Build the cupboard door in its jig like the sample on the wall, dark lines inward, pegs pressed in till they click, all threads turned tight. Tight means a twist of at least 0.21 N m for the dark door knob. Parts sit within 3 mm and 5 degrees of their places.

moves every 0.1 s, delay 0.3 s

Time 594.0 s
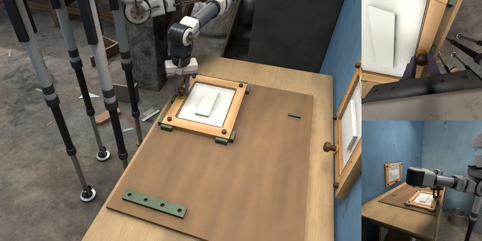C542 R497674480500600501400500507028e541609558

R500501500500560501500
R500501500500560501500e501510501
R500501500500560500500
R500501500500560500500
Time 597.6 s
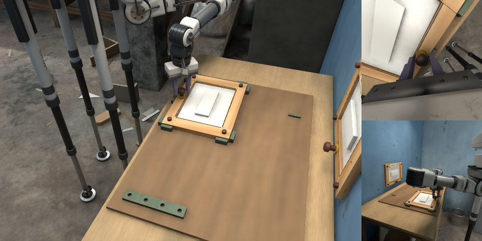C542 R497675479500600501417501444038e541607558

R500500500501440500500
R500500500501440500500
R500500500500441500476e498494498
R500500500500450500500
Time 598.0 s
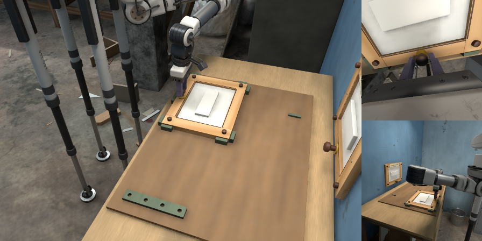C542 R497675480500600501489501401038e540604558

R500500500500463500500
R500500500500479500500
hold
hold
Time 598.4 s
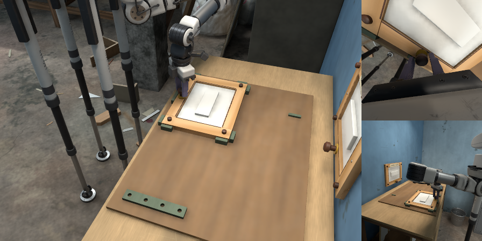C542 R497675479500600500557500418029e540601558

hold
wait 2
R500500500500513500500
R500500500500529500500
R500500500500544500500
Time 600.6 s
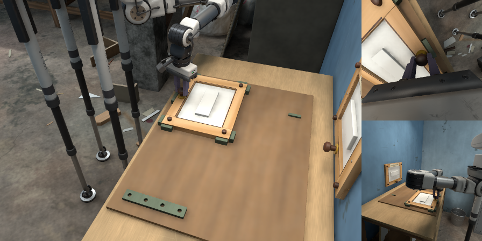C542 R497675480500600501441499581028e541612558

R500500500500561500500
R500500500500560500500
R500500499500560500500e501506500
R500500499499560500500
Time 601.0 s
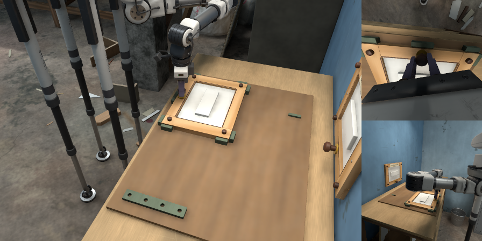C542 R496675480501600501534499594028e542614558

R500500499499560500500
R500500500500561500500e500505500
R500500500500559500510
R500500500500549500500
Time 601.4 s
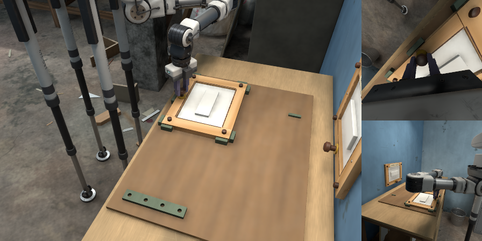C542 R497675480501600501589499545028e542616558

R500500500499535500500
R500500500500508500500
R500500500500481500500
R500500500500458500500
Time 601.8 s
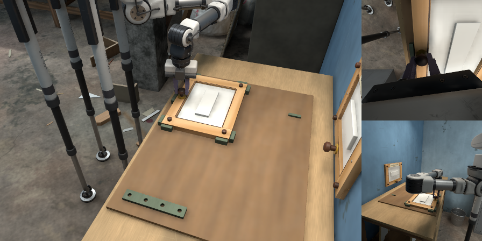C542 R497675480501600501597499476037e542617558

R500500500500446500500
R500500500500441501500
R500500500500440501500e500501501
R500500500501440500500
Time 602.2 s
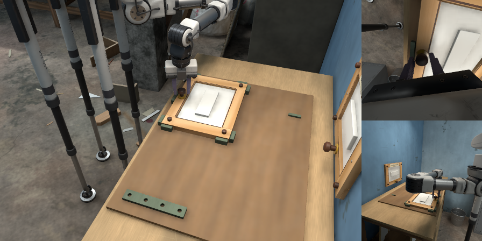C542 R497675480501600501597499525038e542616558

R500500500501440500500
R500500500500440500500
R500500500500440500500
R500500500500440500500
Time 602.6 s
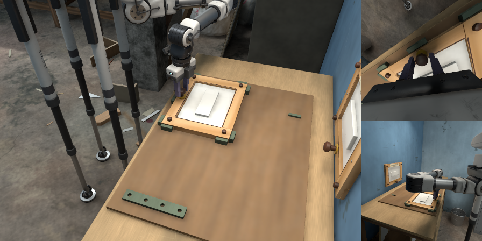C542 R497675479501600501544498590038e542615557

R500500500500439500500
R500500500500439500500
R500500500500440500500
R500500500500440500500
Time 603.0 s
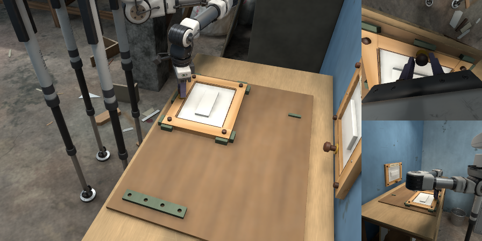C542 R497675479501600501459499591038e542612558

R500500500500440500500
R500500500500440500500e500497502
R500500500500440500500
R500500500500440501500
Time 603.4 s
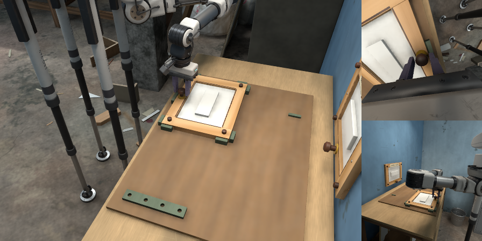C542 R497675479500600501404500528038e541610558

R500500500501440500500
R500500500501440500500
R500500500500440500500
R500500500500440500500e500496503
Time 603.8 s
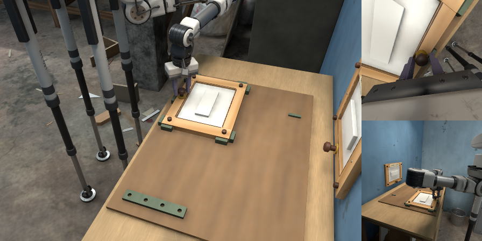C542 R497675479500600501423501436038e541608558

R500500501500440500500
R500500500500440500500
R500500500501441500476
R500500500501450500500
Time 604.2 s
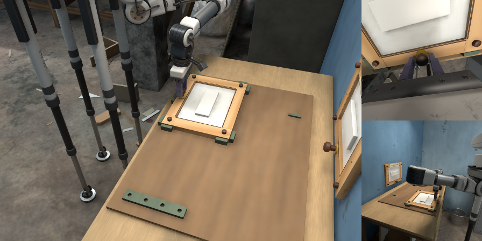C542 R497675480500600500499500400038e541605558

R500500500500463500500
R500500500500479500500
hold
hold
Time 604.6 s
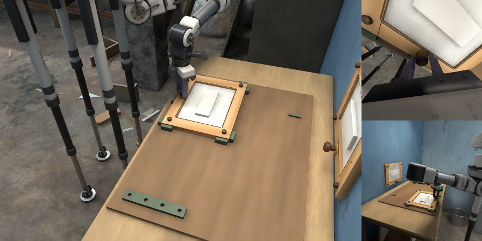C542 R497675479500600501557500417028e540602558

hold
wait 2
R500500500500513500500
R500500500500528500500
R500500500500544500500e502509501
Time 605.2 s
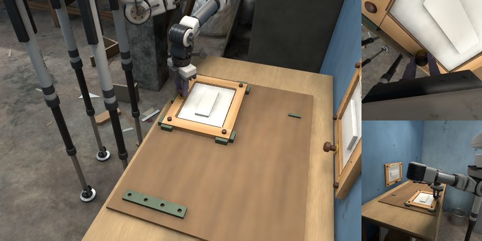C542 R497675479500600501562500422028e540602558

R500500500500554500500
R499500500499559500500
R499500500499560500500
R500500500499560500500e501510502
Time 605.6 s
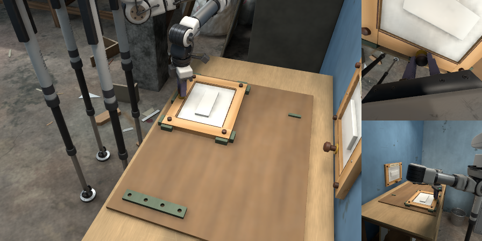C542 R497675479500600501510501400028e541604558

R500500500500560501500
R500500500500560501500
R500500500499561501500
R500500500499561500500
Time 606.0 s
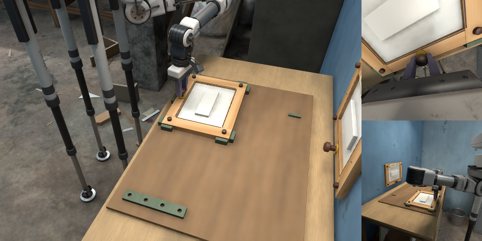C542 R497675479500600501430501428028e541608558

R500500500499560500500e501510502
R500500500500560501500
R500500500500560500500
R500500500500560500500
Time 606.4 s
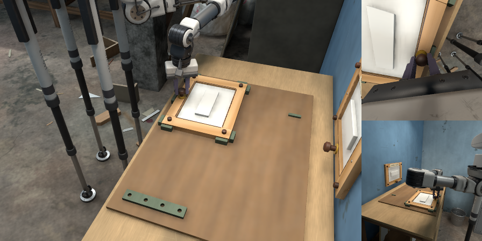C542 R497675479500600501400500507028e541610558

R500500500500560500500
R500500500500560500500e501506501
R500500500500561500500
R500500500500561500500
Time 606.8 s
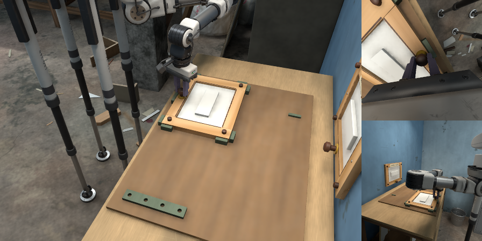C542 R496675480501600501441499581028e542612557

R500500500500560501500
R500500500500560501500
R500500499499560500500e500506501
R500500499499560500500
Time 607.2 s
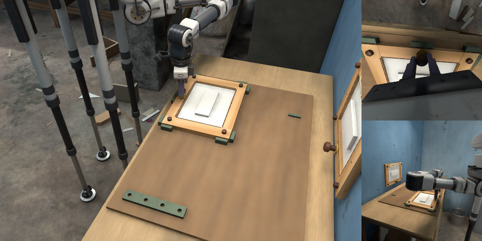C542 R496675480501600501524498597028e542614558

R500500499499560500500
R500500500499561500500
R500500500499559500510e500506503
R500500500500549500500
